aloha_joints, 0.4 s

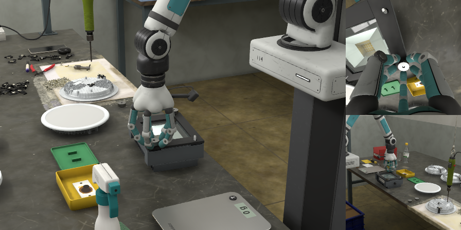R joints 0 31 118 0 31 -11, 518 0 89, 0 0 -100, 98 18 0, 34, tips 0 -25 146, 23 -8 147, 15 20 146, -14 20 146, -24 -8 146. Torso joints 677. Camera 1080 1187 716, -42 -82 -39, -89 46 0
[0.003, 0.536, 2.064, 0.003, 0.539, -0.187, 0.22, 0.000, -0.025, 0.146, 0.023, -0.008, 0.147, 0.015, 0.020, 0.146, -0.014, 0.020, 0.146, -0.024, -0.008, 0.146, 0.677]

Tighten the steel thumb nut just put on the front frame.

[0.002, 0.537, 2.062, 0.002, 0.542, -1.041, 0.21, 0.000, -0.024, 0.146, 0.023, -0.008, 0.147, 0.015, 0.021, 0.146, -0.014, 0.020, 0.146, -0.024, -0.008, 0.146, 0.677]
